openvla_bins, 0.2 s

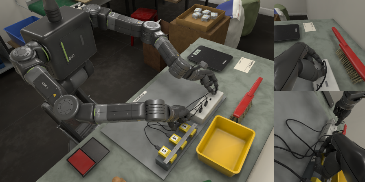R 178 145 876, 36 76 55, 56 -64 52, 5, tips 19 32 107, 18 61 108, 7 43 70, -10 41 61, -22 40 55. L 361 -5 975, 56 80 23, -62 59 -52, 8, tips 15 -30 125, 15 -63 126, 6 -44 71, -10 -41 63, -22 -40 57. Base. Camera 790, -8 -70 -71

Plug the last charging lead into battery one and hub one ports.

128 128 128 128 128 128 9 127 129 127 128 127 128 128 128 129 128 127 130 129 128 130 128 128 128 128 128 128 20 128 128 128 128 128 128 128 129 129 128 128 129 128 128 129 128 128 128
